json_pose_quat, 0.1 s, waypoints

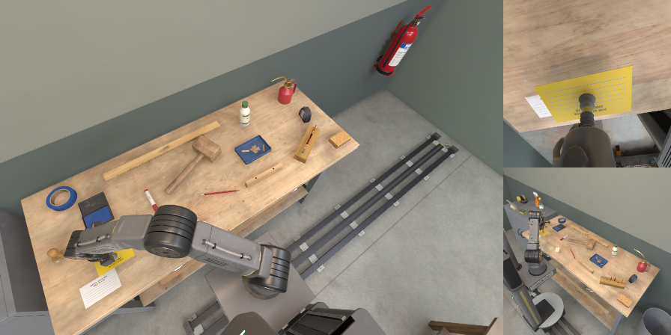R 420 416 70, 0 -1 -100, 1 -100 1, 0. Base. Camera 44 132 992, 38 -33 -86, -57 -82 6
{"arm": {"position": [0.420, 0.416, 0.070], "rotation": [0.003, 1.000, 0.004, 0.000], "gripper": 0.000}, "base": [0.000, 0.000, 0.000]}

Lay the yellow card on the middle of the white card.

{"arm": {"position": [0.384, 0.480, 0.058], "rotation": [0.000, 1.000, 0.000, 0.000]}}
